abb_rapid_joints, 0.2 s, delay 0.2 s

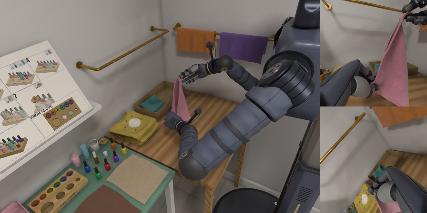R joints 9 12 -33 134 -21 -84 125, 510 -90 330, 74 57 -36, 49 -82 -30, 0, tips 12 47 123, 21 45 124, 4 53 128, -12 47 122, -28 49 109. L joints 41 36 -89 95 -54 -29 153, 514 -7 126, 26 -73 -63, -91 3 -40, 0, tips 14 -39 125, 21 -50 126, 3 -49 126, -13 -47 122, -27 -49 110. Torso joints 839. Base. Camera 95 819 858, 43 -70 -58, -88 -47 -8
T_ROB_R: MoveAbsJ [8.9,11.9,-32.6,133.7,-20.9,-83.6,124.7], vmax, fine, tool0;
T_ROB_R: g_MoveTo 0.0;
T_ROB_R: Set_thumb [12.2,47.1,122.7];
T_ROB_R: Set_index [21.1,44.8,123.7];
T_ROB_R: Set_middle [3.8,53.0,128.0];
T_ROB_R: Set_ring [-12.4,47.2,122.0];
T_ROB_R: Set_little [-27.7,48.7,109.2];
T_ROB_L: MoveAbsJ [40.7,35.9,-89.0,94.6,-54.2,-28.5,152.8], vmax, fine, tool0;
T_ROB_L: g_MoveTo 0.0;
T_ROB_L: Set_thumb [14.3,-39.0,124.6];
T_ROB_L: Set_index [21.3,-50.2,125.6];
T_ROB_L: Set_middle [2.9,-48.6,125.6];
T_ROB_L: Set_ring [-12.8,-47.0,121.8];
T_ROB_L: Set_little [-27.2,-49.0,109.5];
Set_torso [839.2];
Set_base [0.0,0.0,0.0];

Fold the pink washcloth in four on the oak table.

T_ROB_R: MoveAbsJ [8.9,11.9,-32.6,133.8,-21.0,-83.6,124.7], vmax, fine, tool0;
T_ROB_R: Set_thumb [21.0,83.7,98.8];
T_ROB_R: Set_index [18.0,25.0,112.2];
T_ROB_R: Set_middle [5.6,34.7,118.5];
T_ROB_R: Set_ring [-12.3,47.7,121.9];
T_ROB_L: Set_thumb [21.3,-81.7,99.6];
T_ROB_L: Set_index [18.1,-24.2,111.9];
T_ROB_L: Set_middle [5.7,-35.1,117.6];
T_ROB_L: Set_ring [-12.8,-47.8,121.8];
T_ROB_L: Set_little [-27.1,-49.4,109.5];
